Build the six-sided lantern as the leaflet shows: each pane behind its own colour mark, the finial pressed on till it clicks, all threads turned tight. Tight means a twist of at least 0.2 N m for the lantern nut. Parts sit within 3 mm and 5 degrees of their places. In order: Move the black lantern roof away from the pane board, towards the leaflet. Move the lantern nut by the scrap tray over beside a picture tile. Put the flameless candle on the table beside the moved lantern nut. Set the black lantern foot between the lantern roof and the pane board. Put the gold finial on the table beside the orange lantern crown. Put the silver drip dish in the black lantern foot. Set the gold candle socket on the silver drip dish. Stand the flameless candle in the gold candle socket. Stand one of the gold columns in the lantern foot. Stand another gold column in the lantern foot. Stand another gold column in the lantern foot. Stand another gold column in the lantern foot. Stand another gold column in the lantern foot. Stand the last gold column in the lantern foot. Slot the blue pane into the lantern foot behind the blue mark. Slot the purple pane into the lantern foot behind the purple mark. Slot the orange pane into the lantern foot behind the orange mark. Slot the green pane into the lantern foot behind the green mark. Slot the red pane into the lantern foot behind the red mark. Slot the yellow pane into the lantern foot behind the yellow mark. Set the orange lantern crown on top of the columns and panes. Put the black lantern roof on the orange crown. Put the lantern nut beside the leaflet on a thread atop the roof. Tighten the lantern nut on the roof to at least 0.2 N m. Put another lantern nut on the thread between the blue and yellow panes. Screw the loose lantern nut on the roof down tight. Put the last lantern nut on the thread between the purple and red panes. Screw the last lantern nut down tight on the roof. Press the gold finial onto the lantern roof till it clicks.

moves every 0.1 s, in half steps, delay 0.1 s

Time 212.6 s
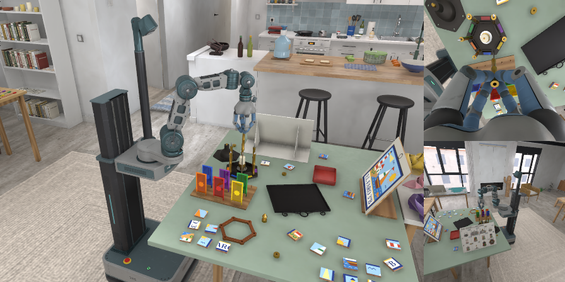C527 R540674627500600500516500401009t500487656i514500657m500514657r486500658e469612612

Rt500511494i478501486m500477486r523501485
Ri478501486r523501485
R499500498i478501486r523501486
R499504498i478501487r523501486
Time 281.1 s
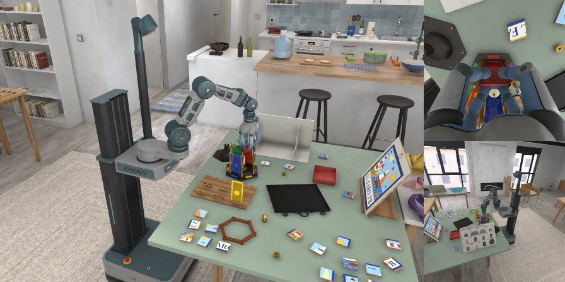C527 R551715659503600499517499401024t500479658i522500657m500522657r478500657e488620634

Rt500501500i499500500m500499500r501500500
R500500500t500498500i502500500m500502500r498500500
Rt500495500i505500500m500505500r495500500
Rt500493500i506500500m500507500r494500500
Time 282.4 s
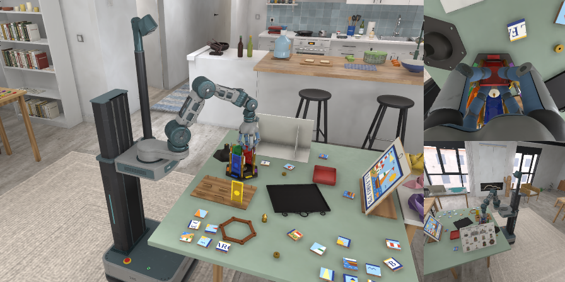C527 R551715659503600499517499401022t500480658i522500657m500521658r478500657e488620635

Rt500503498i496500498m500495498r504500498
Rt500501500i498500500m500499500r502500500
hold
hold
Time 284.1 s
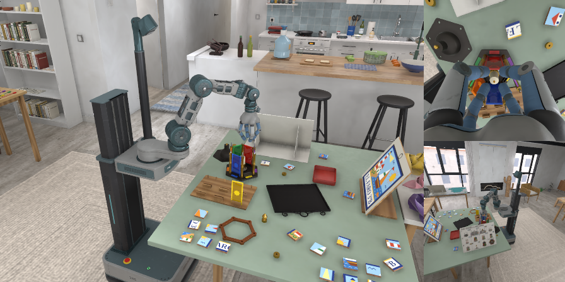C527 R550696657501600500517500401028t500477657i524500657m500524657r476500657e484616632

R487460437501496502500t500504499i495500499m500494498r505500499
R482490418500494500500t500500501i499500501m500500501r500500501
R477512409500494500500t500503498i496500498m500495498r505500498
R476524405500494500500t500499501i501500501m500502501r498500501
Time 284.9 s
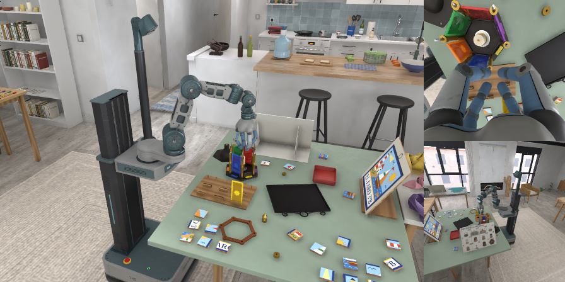C527 R541698620500600500526500404025t500478657i522500657m500522657r478500657e472613613

R474520399500492500500
R476516399500492500500
R476512399500494500500
R474512399498494501500
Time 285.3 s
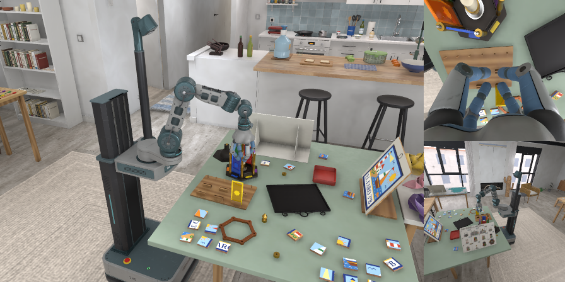C527 R536702598501600500532500405025t500478657i522500657m500522657r478500657e468612604

R473510397498492501500
R474510399500492500500
R478510406
R480512420500498500500
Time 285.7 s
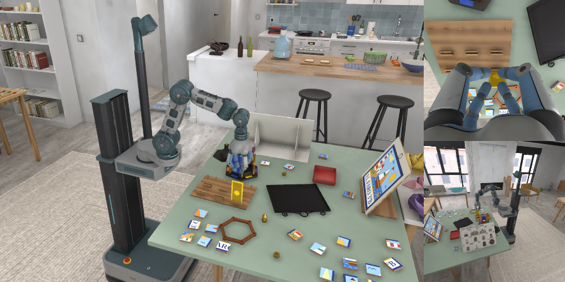C527 R531704577500600501537500407025t500478657i522500657m500522657r478500657e465613595

R487520450
R494526475498500501500
R498520492
R499508498
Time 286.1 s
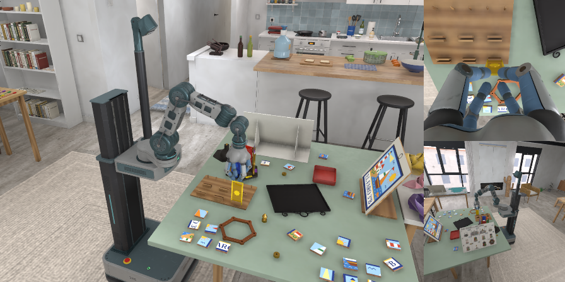C527 R529708570500600500537500407025t500478657i522500657m500522657r478500657e466614592

hold
hold
R501516502
R500530500
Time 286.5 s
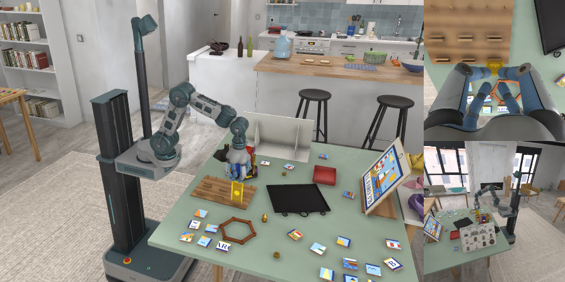C527 R529710570500600500537500407025t500478657i522500657m500522657r478500657e467615592

R500534500
R500530500
R500518500
hold
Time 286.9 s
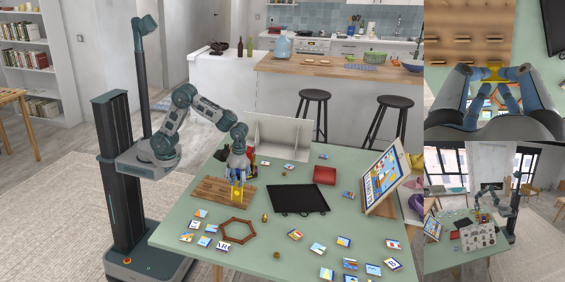C527 R529716570500600500537500407025t500478657i522500657m500522657r478500657e469616591

R500500500
Rt500505500i495500500m500495500r505500500
hold
Rt500505500i495500500m500495500r505500500
Rt500505500i495500500m500495500r505500500
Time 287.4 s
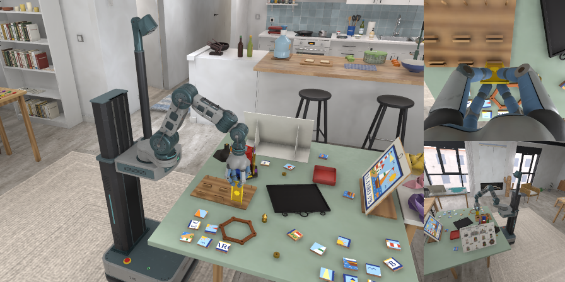C527 R529716570500600500537500407017t500482657i518500657m500518657r481500657e469616591

Rt500505500i495500500m500495500r505500500
Rt500505500i495500500m500495500r505500500
Rt500500499i497500500m500499500r501500500
Rt500504497i493500496m500493496r507500496
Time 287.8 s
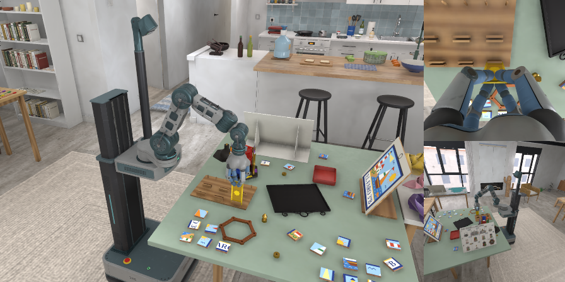C527 R529716570500600500537500407010t500486658i514500658m500515658r485500658e469616591

Rt500509495i487500492m500486492r514500492
Rt500512494i482500489m500482489r518500489
Ri484500490m500483490r517500490
Rr516500491
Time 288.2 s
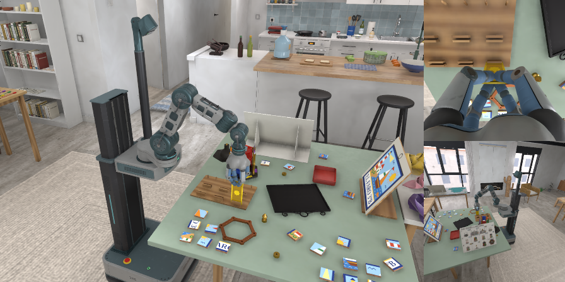C527 R529716570500600500537500407006t500488656i512500656m500513657r487500656e469616591

R500494500
R501472502
R501444504
R505420517500494500500
R510406533500486500500e476488518
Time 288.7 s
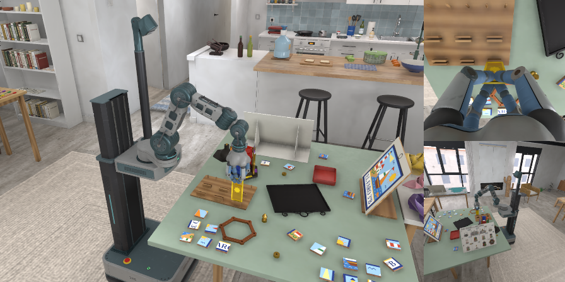C527 R529708570500600500537500407006t500488656i512500656m500513657r487500656e465614593

R517412556501476502500
R522426573501466502500
R530438587500462500500
R532446593500462500500
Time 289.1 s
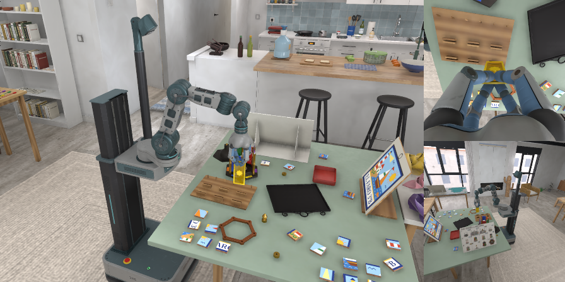C527 R533690583500600500555500417006t500488656i512500656m500513657r487500656e463612599

R531450595501462502500
R531452595501460502500
R531450595500460500500
R530450593500462500500
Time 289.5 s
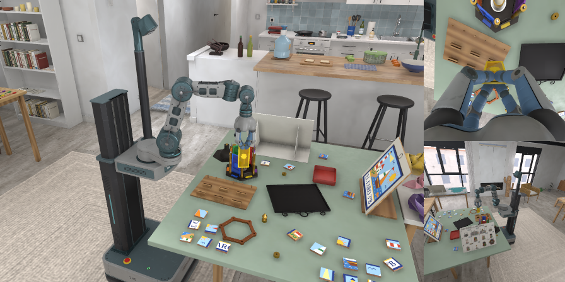C527 R540679603500600500577500436006t500488656i512500656m500513657r487500656e468612607

R529452591500464500500
R529456591500464500500e538506551
R527470582500472500500e533502561
R522492566500482500500e524498558
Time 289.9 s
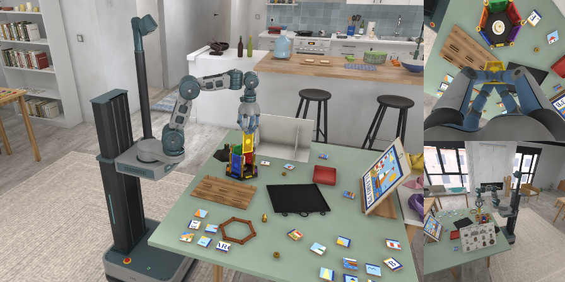C527 R546669623500600500591500459006t500488656i512500656m500513657r487500656e475613618

R512528540500490500500e510498534
R505556515
R501560502
R500550500
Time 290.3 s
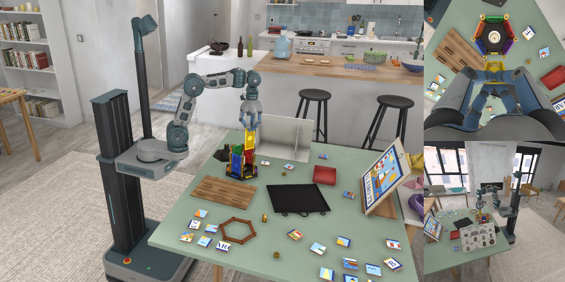C527 R548676630500600500594500465006t500488656i512500656m500513657r487500656e477613622

R498530501
hold
hold
hold
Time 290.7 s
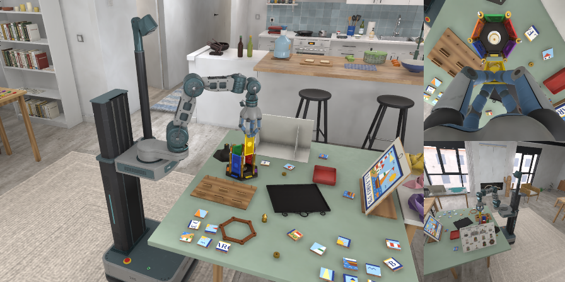C527 R548681631500600500594500465006t500488656i512500656m500513657r487500656e476613622

R500512500502500501500
R500526500505500503500
R501540498
R499550498
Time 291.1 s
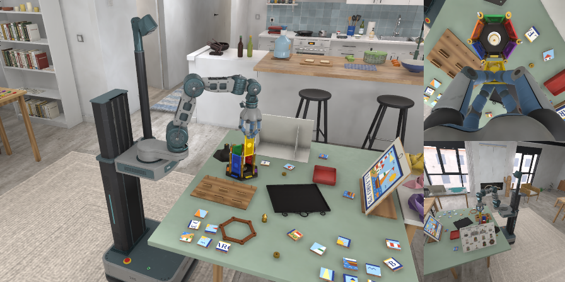C527 R548685631499600502593502465006t500488656i512500656m500513657r487500656e478613621

R498562501
R500570500
R500574500
R499572498
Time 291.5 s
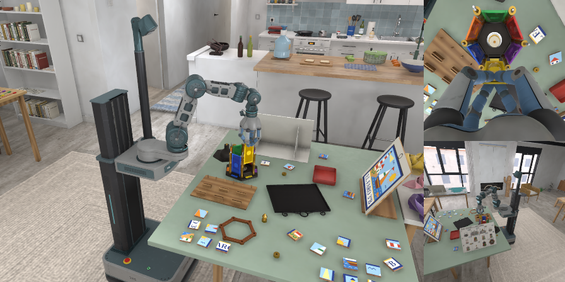C527 R548699631499600502593502465006t500488656i512500656m500513657r487500656e481615621

R500556500
R500540500
R498520501
hold
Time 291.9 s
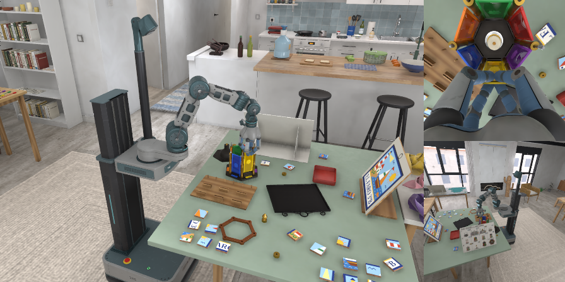C527 R548710631499600502593502465006t500488656i512500656m500513657r487500656e483616621

hold
R500500500
hold
R500504500
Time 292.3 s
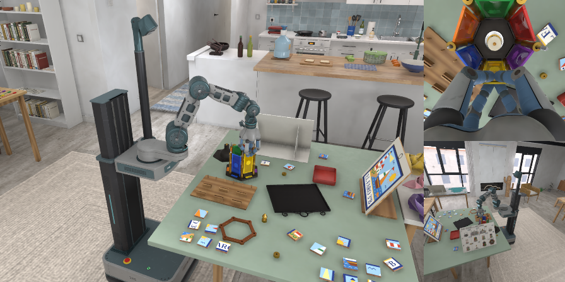C527 R548711631499600502593502465006t500488656i512500656m500513657r487500656e483616621

R500508500
R500512500
R500512500
R499510498
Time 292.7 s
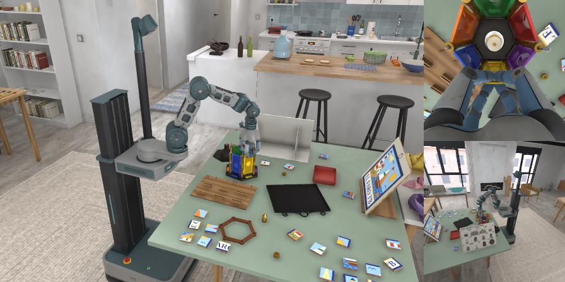C527 R548713631499600502593502465006t500488656i512500656m500513657r487500656e484616621

R499510498
R500512500
R500510500
R500506500
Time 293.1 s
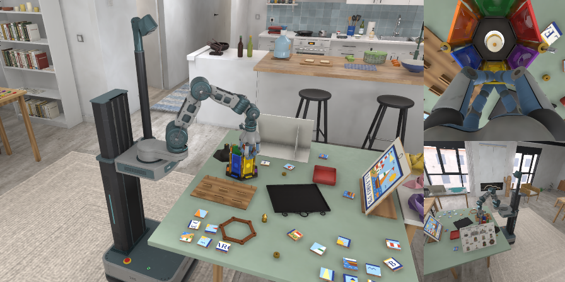C527 R548715631499600502593502465006t500488656i512500656m500513656r487500656e485617621

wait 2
Rt500505498i492500496m500491496r508500496
Rt500499500i500500501m500501500r500500501
Rt500498500i502500500m500502500r498500500
Rt500496500i504500500m500504500r496500500
Ri504500499r496500499
Rm500503500
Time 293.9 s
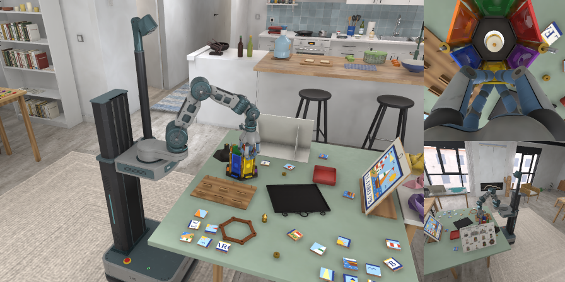C527 R548715630499600502593502465012t500484657i516500657m500516657r484500657e485617621

Rt500498500
Rt500498500i502500500m500502500r498500500
Rt500498501i502500501r498500501
Rt500498501
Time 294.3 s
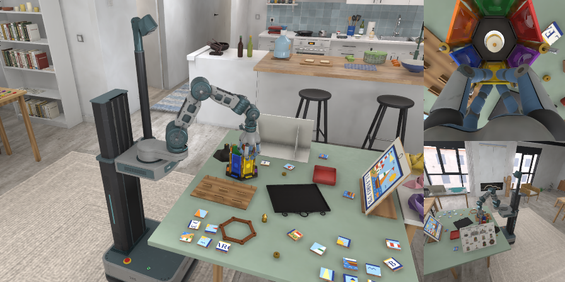C527 R548716630499600502593502465018t500482657i519500656m500519657r481500657e485617621

Rt500492501i508500501m500508501r493500501
hold
Rr494500500
hold
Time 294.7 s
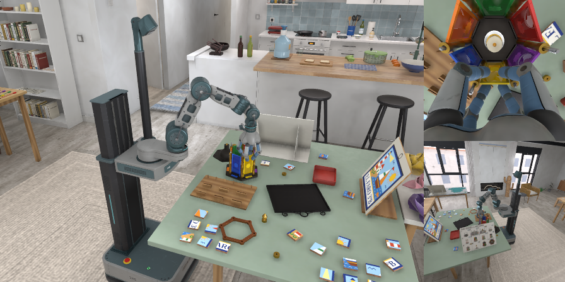C527 R548716630499600502593502465032t500474658i526500657m500526658r475500657e485617621

hold
hold
hold
hold
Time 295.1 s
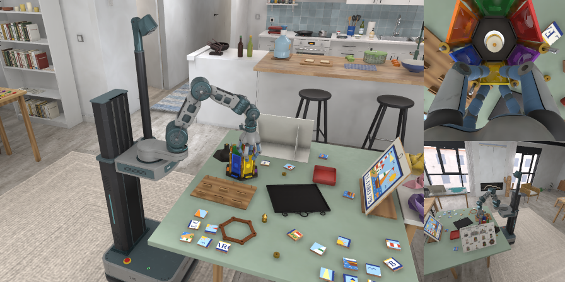C527 R548716630499600502593502465034t500474658i526500658m500526658r473500657e485617621

R500476500498500499500
R500448500495500497500
R500420500
R499406498498502501500t500495500i505500500m500505500r495500500
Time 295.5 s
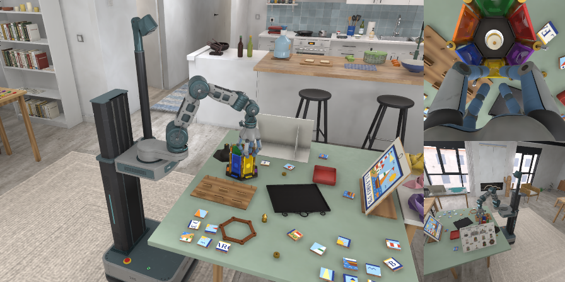C527 R548706630501600500594500465034t500474658i526500658m500526658r473500657e481615622

R497412482t500483500i517500500m500517500r483500500
R494430466501506502500t500474500i528500500m500528500r472500500
R489462441500510500500t500469500i536500500m500535499r465500500
R485494421500514500500t500463499i538500499m500538499r462500499
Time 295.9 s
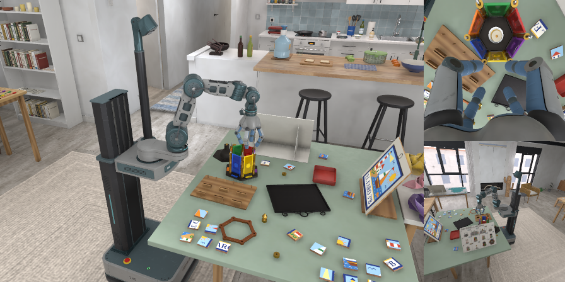C527 R547691623501600500592500461086t500447658i552500658m500552658r448500658e476613619

R481520408501518502500t500463499i539500499m500539499r461500499
R481534403501522502500t500474500i529500499m500530499r470500499
R481540401500522500500t500487500
R479540402498522501500t500494499
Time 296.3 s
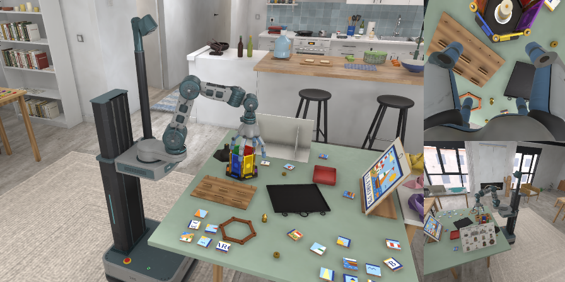C527 R543697603500600501585500447160t500410658i591500658m500592657r408500657e474613611

R480540404498522501500i502500500
R481542403500524500500
R481544403499524498500t500499500
R480544404499522498500
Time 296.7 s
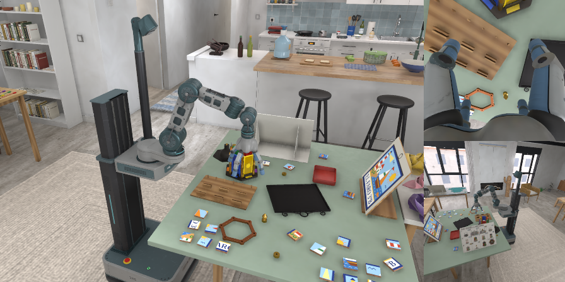C527 R539706582500600500575501434160t500407657i593500657m500594657r406500657e475614602

R480544406498522501500
R482546405498522501500
R482546405499522498500
R481544403499522498500
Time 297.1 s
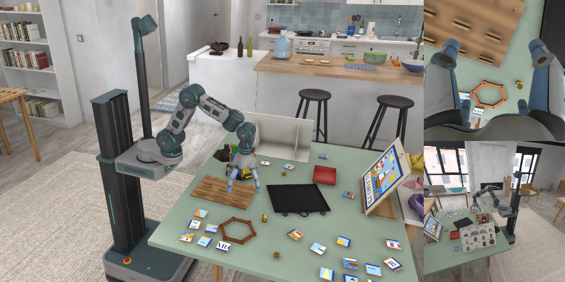C527 R535716562500600500563501422160t500406657i593500657m500594657r406500657e477618591

R480544404500524500500
R480546406498524501500
R482546405498522499500
R482544405498518499500
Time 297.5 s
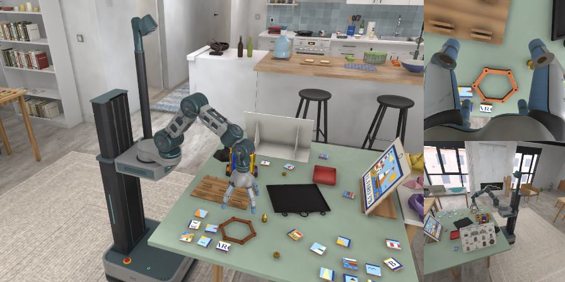C527 R530726541499600500549501413160t500406657i593500657m500594657r406500657e480625579

R481542410499514498500
R484542419499510498500
R488540445
R494536473
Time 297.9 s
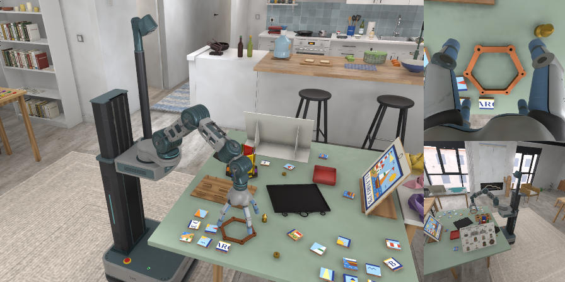C527 R527735525500600501542501409160t500406657i593500657m500594657r406500657e481634567

R500522492
hold
hold
hold
hold
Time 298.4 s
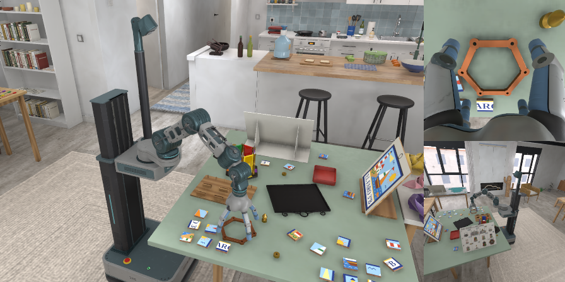C527 R527738523500600500542500409160t500406657i593500657m500594657r406500657e482635566

R499516502
R499534502
R499540502
R500532500
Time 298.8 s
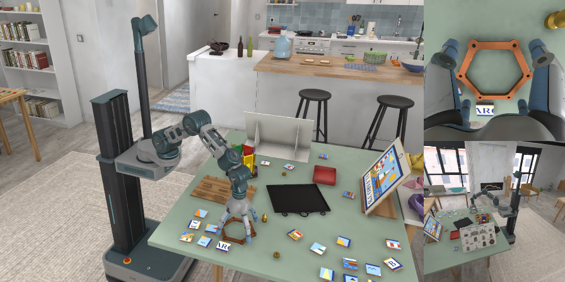C527 R527744524500600500542500409160t500406657i593500657m500594657r406500657e483638565

R498518501
hold
R500500500
hold
Rt500512500i488500500m500487500r513500500
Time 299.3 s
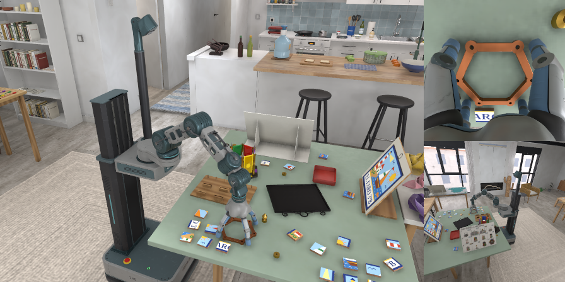C527 R526746524500600500542500409160t500406657i593500657m500594657r406500657e484639564

hold
Rt500511500i489500500m500488500r512500500
Rt500502501i497500501m500497501r503500501
Rt500508502i488500503m500487503r513500503
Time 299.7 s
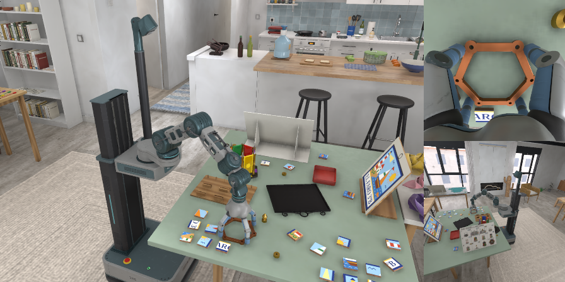C527 R527746524500600500542500409147t500417657i583500658m500583657r417500657e484639564

Rt500515503i477500504m500475504r524500504
Rt500518503i473500504m500471504r528500504
R500500500i474500503
R501486502
R501460504t500516502
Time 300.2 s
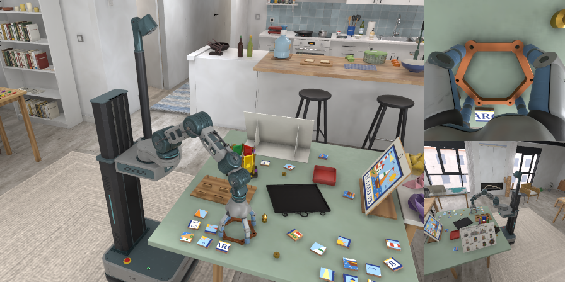C527 R526745524500600500542500409144t500419658i581500659m500582659r419500659e483638565

R503432518e481462520
R503414539e477450536
R506416563501502502500e480446552
R511432586501506502500
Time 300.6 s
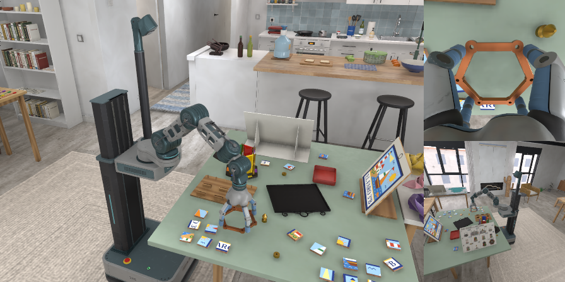C527 R527729531500600500541500409143t500419658i581500659m500582659r419500659e479628572

R513446600500508500500
R512450603500508500500
R514452602502506501500
R514454602502506501500
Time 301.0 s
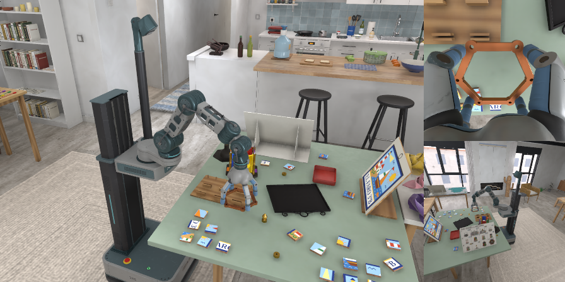C527 R530718553500600500536499407143t500419658i581500659m500582659r419500659e476619587

R512454603501508502500
R512452603500508500500
R512452603502508499500
R514454602502508501500
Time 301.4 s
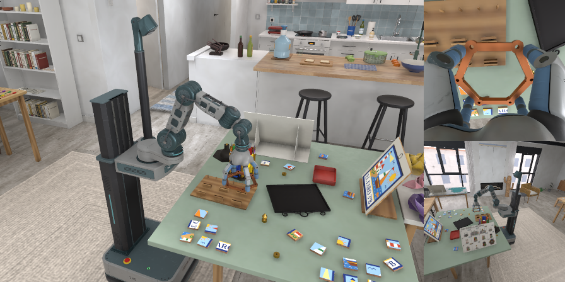C527 R533709575501600499530499405143t500419658i581500659m500582659r419500659e472613600

R514456602501506502500
R513460605501506502500
R513466607500506500500
R514474609502508499500
